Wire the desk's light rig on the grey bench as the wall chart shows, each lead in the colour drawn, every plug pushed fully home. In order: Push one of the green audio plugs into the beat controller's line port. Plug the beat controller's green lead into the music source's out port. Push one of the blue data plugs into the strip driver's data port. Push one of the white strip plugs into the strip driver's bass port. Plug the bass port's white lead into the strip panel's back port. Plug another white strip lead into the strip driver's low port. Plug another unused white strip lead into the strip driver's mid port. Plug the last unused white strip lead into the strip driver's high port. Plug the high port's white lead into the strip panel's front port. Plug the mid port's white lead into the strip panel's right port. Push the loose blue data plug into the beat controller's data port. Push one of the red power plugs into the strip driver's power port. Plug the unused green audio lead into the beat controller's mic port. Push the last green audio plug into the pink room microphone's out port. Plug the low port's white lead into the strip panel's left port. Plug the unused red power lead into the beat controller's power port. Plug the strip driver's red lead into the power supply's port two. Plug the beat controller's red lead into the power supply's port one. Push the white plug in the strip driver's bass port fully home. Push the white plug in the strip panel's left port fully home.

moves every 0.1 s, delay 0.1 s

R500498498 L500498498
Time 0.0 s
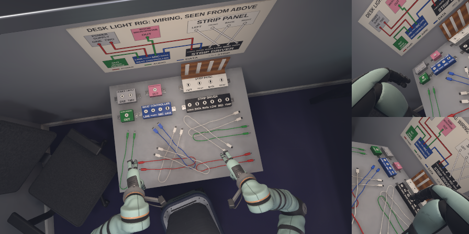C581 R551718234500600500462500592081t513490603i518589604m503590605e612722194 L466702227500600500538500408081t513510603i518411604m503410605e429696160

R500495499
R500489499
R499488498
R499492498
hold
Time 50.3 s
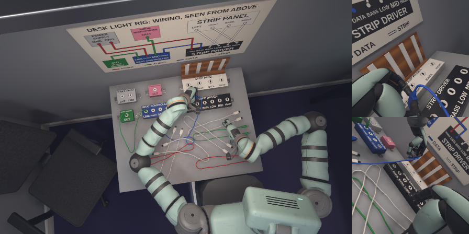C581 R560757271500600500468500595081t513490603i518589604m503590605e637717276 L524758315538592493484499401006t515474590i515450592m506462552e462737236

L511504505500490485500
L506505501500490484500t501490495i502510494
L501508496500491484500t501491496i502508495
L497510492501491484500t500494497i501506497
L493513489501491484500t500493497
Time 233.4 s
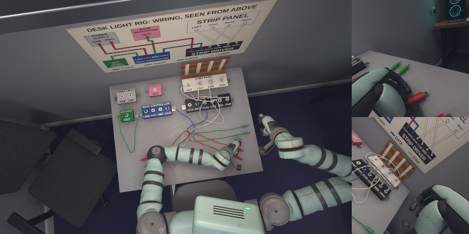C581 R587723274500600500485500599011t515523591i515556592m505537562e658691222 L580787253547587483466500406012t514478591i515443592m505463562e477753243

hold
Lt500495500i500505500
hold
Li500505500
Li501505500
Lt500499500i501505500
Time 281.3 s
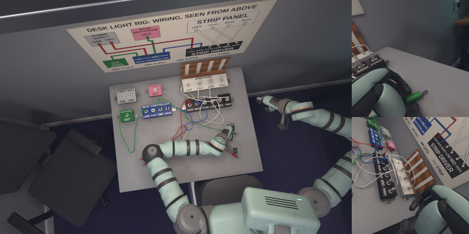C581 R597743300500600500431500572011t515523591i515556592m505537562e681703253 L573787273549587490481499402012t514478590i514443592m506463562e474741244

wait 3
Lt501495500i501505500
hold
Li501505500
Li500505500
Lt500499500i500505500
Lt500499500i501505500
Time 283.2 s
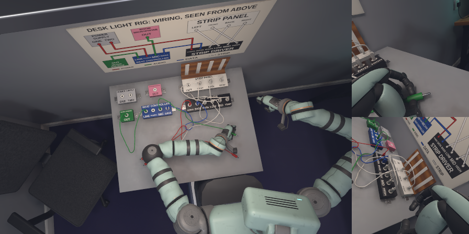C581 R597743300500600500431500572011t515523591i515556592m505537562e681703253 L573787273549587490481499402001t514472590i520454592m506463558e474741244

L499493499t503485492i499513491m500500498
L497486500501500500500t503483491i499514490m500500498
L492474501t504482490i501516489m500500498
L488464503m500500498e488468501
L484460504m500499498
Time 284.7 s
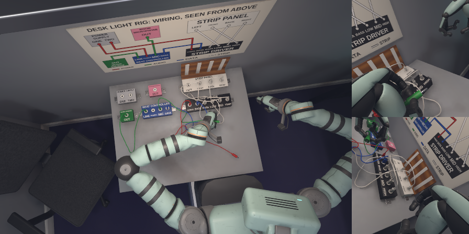C581 R597743300500600500431500572011t515523591i515556592m505537562e681703253 L543748284542591494487500401000t516471590i516454592m506462553e454705230

L464485515500498503500
L463487516500498502500
L464490516500498502500
L468494514500499502500
L473495512500499502500
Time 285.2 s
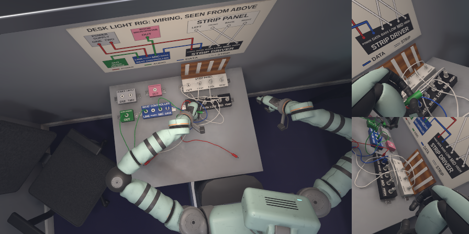C581 R597743300500600500431500572011t515523591i515556592m505537562e681703253 L523741293538593496490500401000t516471590i516454592m506462553e448701221

L485490507
L495483502501500502500
L495473503501499507500
L490467507501497514500
L484474512501497517500
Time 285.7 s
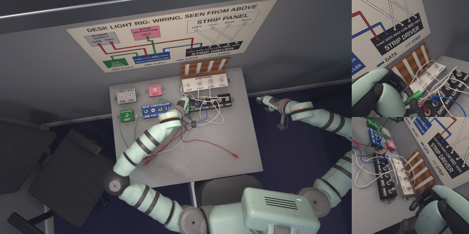C581 R597743300500600500431500572011t515523591i515556592m505537562e681703253 L514734298532595497491500400000t516471590i516454592m506462553e448698220

L478487517502497518500
L472500521501497519500
L469508523501497519500
L467514524501497519500e509502514
L467518524501496519500
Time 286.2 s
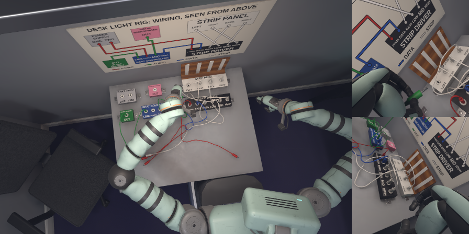C581 R597743300500600500431500572011t515523591i515556592m505537562e681703253 L500729308499600499497499400000t516471590i516455592m506462553e453694226

L467522524501496519500
L467524524501497519500
L468526523500497519500
L470528521500497519500
L473529520500497519500
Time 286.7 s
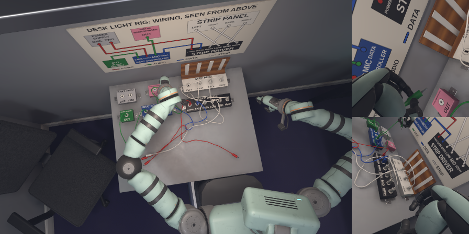C581 R597743300500600500431500572011t515523591i515556592m505537562e681703253 L481741322465594498503499400000t516471590i516455592m506462553e459699234

L475528518500497519500
L479527514500497519500
L484525511500498519500
L491522507499498519500
L497520502499497519500
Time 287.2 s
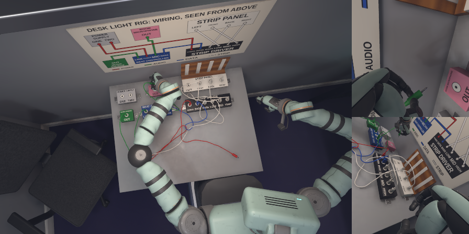C581 R597743300500600500431500572011t515523591i515556592m505537562e681703253 L467756331436576494509499400000t516471590i516455592m506462553e467708243

L503519497499497519500e521514514
L506517494498498518500
L507514494498498513500
L506513495499499507500
L503507496500500503500
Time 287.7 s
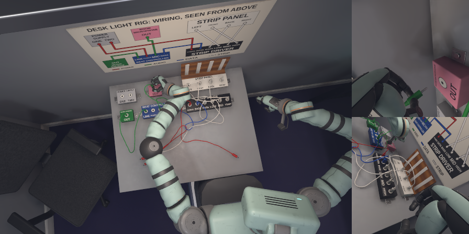C581 R597743300500600500431500572011t515523591i515556592m505537562e681703253 L467766331416552487514499401000t516471590i516455592m506462553e476715250

L500502497
L499499498
Lt501483490
L500499499500500501500
L501501499497500504500
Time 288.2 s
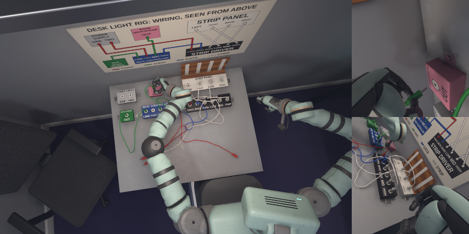C581 R597743300500600500431500572011t515523591i515556592m505537562e681703253 L468768330414550487514500401000t516471590i516455592m506462553e477717250

L501503500494500508500
L502505500493500509500
L502505500493500508500
L501504499
L500504498499500501500
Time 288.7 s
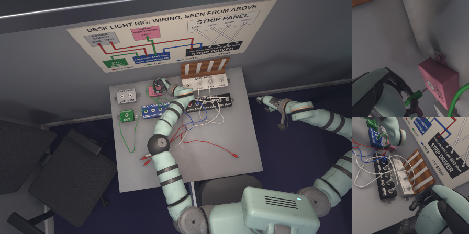C581 R597743300500600500431500572011t515523591i515556592m505537562e681703253 L468770331409537483515491402000t516471590i516454592m506462553e483720253

L500503498
L500503498
hold
hold
hold
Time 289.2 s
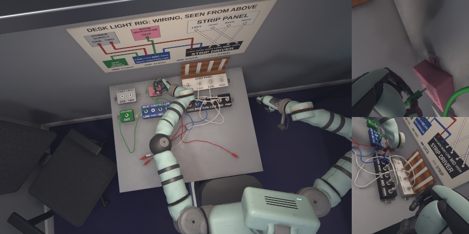C581 R597743300500600500431500572011t515523591i515556592m505537562e681703253 L468772331408536482515491402000t516471590i516454592m506462553e484722253

L500499497503500500500t501481488i504519485
L500499497505500501500t503475482i506523478
Lt503474481i506524477
Lt503473480
Li507525476
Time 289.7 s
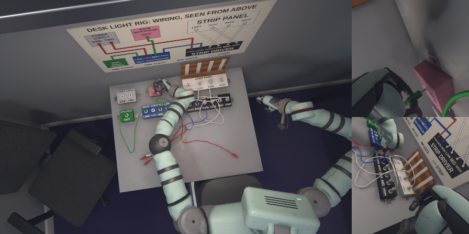C581 R597743300500600500431500572011t515523591i515556592m505537562e681703253 L468772330408536484515495401000t516471590i516454592m506462553e483722253

hold
hold
L500500497501500500500
L500501497502500500500
L499502498
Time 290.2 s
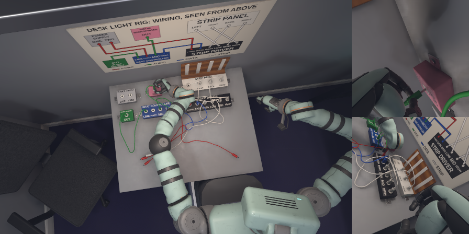C581 R597743300500600500431500572011t515523591i515556592m505537562e681703253 L469772330408536484515496401000t515470591i515454593m506462553e483722253

L499502498
L500503498
L500503498
L500502498
L499502498
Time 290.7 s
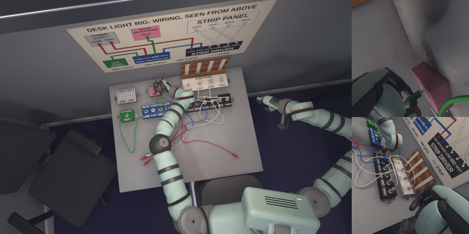C581 R597743300500600500431500572011t515523591i515556592m505537562e681703253 L468774330408536485515497401000t515470590i515454593m506462553e483723253

L499503498
L500503498
L500504498
L499504498
L499505497
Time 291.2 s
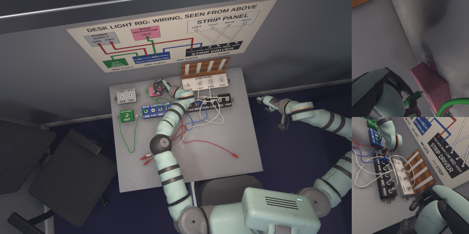C581 R598743300500600500431500572011t515523591i515556592m505537562e681703253 L469774330408536485515497401000t514470590i515454593m506462553e484724253

L499505497
L499505498
L499506498
L498506497
L498506497
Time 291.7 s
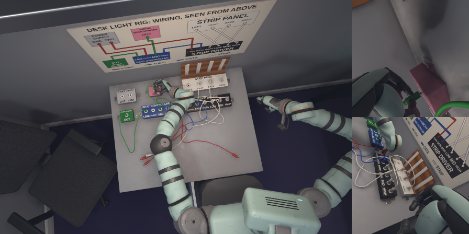C581 R598743300500600500431500572011t515523591i515556592m505537562e681703253 L469775330408536485515497401000t513469590i515453593m506462553e484725253

hold
L499504497
Lt507475481i507526475
hold
hold
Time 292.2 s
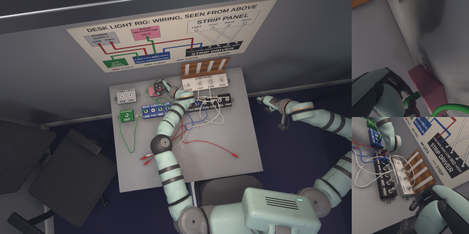C581 R598743300500600500431500572011t515523591i515556592m505537562e681703253 L469776330408536485515498401000t513469590i515453593m506462553e484725253

L499501498t503486492i503516489
L500499498t499500500i500501500
L500498498t500501500i500499500
L499497498t500501500i500499500
L501486497501500500500t500502499i500499499e500491501
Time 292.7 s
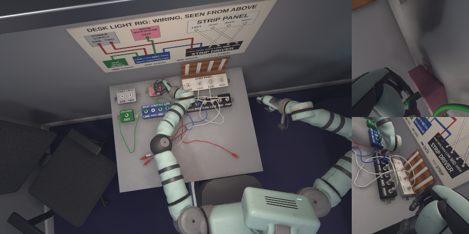C581 R597743300500600500431500572011t515523591i515556592m505537562e681703253 L469776330408536485515497401002t513471591i515452593m506462553e484725253

L503472495503500500500t500502499i500498499
L505460488502500499500t500508500i499491499m500501504
L506453480501500497500t501506500i499492499m500502506
L505452472502499491500t501504500i499495499m500502506e474467485
L504456466502499486500t501500500m499500505e470466478
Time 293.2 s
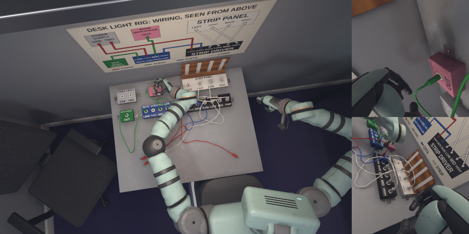C581 R597743300500600500431500572011t515523591i515556592m505537562e681703253 L471760326409539487514499401011t513477590i515445592m506463556e477714250

L502461462502499483500m499499504e469469473
L501467459502499481500
L500473458502499481500m500500502
L499477458502499481500
L499480458502499481500
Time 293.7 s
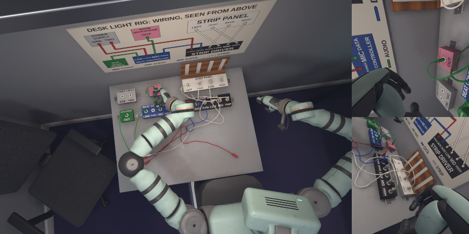C581 R597743300500600500431500572011t515523591i515556592m505537562e681703253 L473742305425566490514500401012t514477590i514443591m505463562e458697233

L498484458502499481500
L498487459502499481500
L498490460502499481500
L497493461502499480500
L496495461502499480500
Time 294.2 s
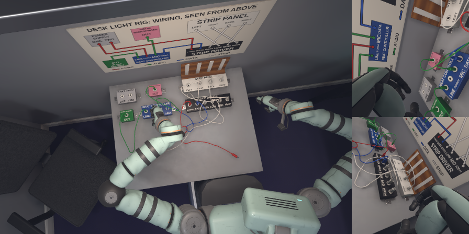C581 R597743300500600500431500572011t515523591i515556592m505537562e681703253 L473735283452588494514500401011t514477590i514443591m505464562e445692209

L496499462502499481500
L496502464502500481500
L496507467502500480500
L497512472502500481500
L498514480502500487500
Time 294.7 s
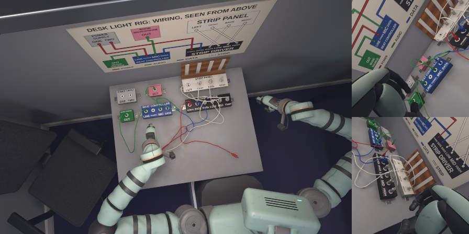C581 R597743300500600500431500572011t515523591i515556592m505537562e681703253 L472736264487599498514500401011t514477590i514443591m505464562e440692178

L499514489501500493500
L500509495500500496500
hold
hold
hold
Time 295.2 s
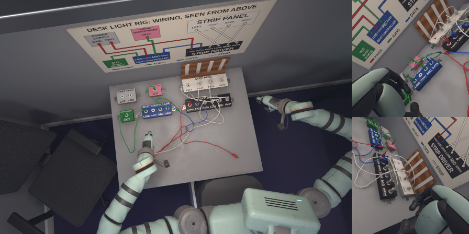C581 R597743300500600500431500572011t515523591i515556592m505537562e681703253 L472743258500600500514500401011t514477590i514443591m505464562e442692168

L500498499 B500501500
B500509500
B499523500
B499537500
B499548500
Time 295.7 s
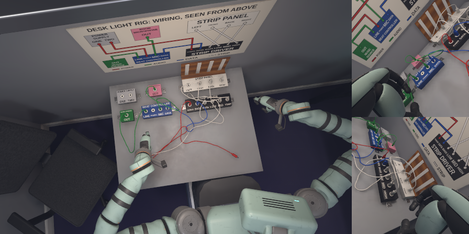C581 R592743299500600500431500572011t515523591i515556592m505537562e676703252 L467742257500600500514500401011t514477590i514443591m505464562e437692167

B499554501
B499553501
B499546500
B499534500
B499519500
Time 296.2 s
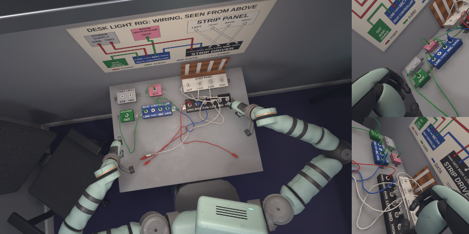C581 R563743294501600500431501572011t515523591i515556592m505537562e650703247 L437743252501600500514500401011t514477590i514443591m505464562e411692162

hold
hold
hold
hold
hold
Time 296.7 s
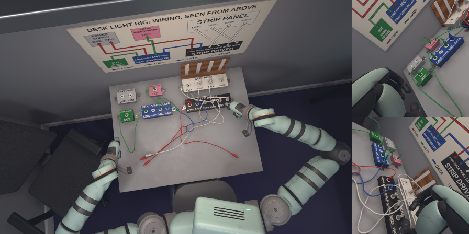C581 R562743294500600500431500572011t515523591i515556592m505537562e645703246 L437742252500600500514500401011t514477590i514443591m505464562e406692162

hold
hold
hold
R496500496500496500500t500502500i500497500
R487501491500491500500t500504500i501494500
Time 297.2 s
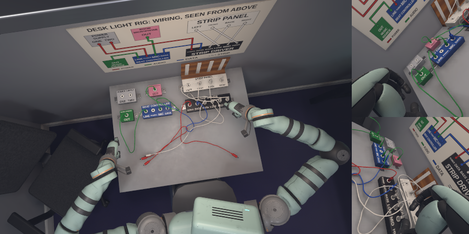C581 R561743293500600500430500571011t515523591i515556592m505537562e645703247 L436742251500600500514500401011t514477590i514443591m505464562e406692161

R473504483500487501500
R460507476500485501500t500503500i501494500
R455508474500486500500t500502500
R455508473500487500500t500502500
R455509473500487501500t500502500
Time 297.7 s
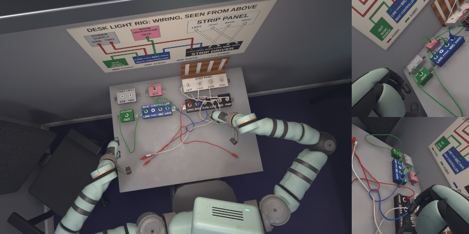C581 R542747283500600500415500552002t515527591i516548592m505537562e636706255 L436743251500600500514500401011t514477590i514443591m505464562e406692161

R456510473500488501500t500503500
R456509473500488501500t500501499i500498499
R456510473500488501500t501506496i501493496m500500498
R456511473500489500500t500501499i500499499m499500500
R456511473500489500500t500501501i500502501
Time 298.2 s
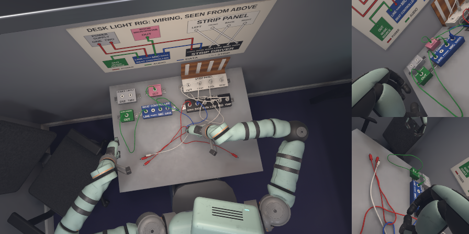C581 R517753269500600500405500531000t515532589i516544590m505537561e615712266 L436743251500600500514500401011t514477590i514443591m505464562e406692161

R456511474500489501500i499504502m500500501
R457512474500489501500
R457514474500489501500
R457514475500489502500
R458516475501489501500
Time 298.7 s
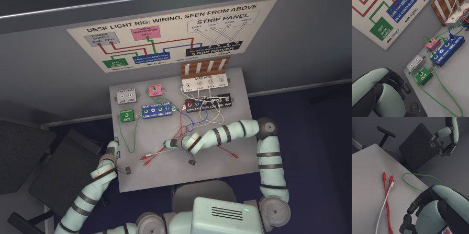C581 R492761254501600499401501510000t515531591i515547592m505537562e589718270 L436743251500600500514500401011t514477590i514443591m505464562e406692161

R459518475501488501500
R460522476500488501500
R464525479500488501500
R475523485500491502500
R487519492500495502500
